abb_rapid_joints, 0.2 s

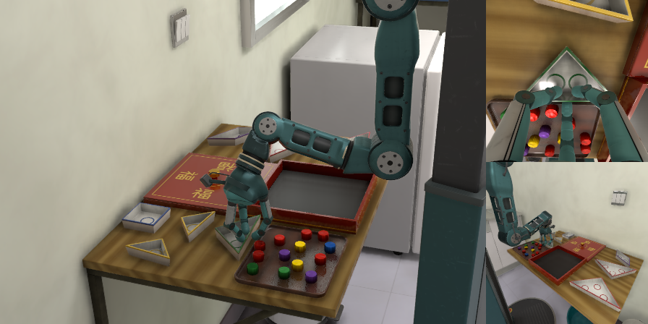R joints -25 -9 116 32 -83 128, 312 172 25, 0 0 -100, -17 -99 0, 19, tips 0 -18 153, 16 9 153, -15 9 152. Torso joints 741. Base. Camera -495 1176 820, 57 -70 -43, -79 -61 -4
MoveAbsJ [-25.1,-8.9,115.9,32.0,-82.6,127.8], vmax, fine, tool0;
g_MoveTo 19.1;
Set_thumb [0.0,-18.2,152.5];
Set_index [15.6,9.0,153.0];
Set_middle [-15.1,8.7,152.3];
Set_torso [740.9];
Set_base [0.0,0.0,0.0];

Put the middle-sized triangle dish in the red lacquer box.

g_MoveTo 10.1;
Set_thumb [0.0,-13.2,152.5];
Set_index [10.6,6.0,152.0];
Set_middle [-11.1,6.7,152.3];
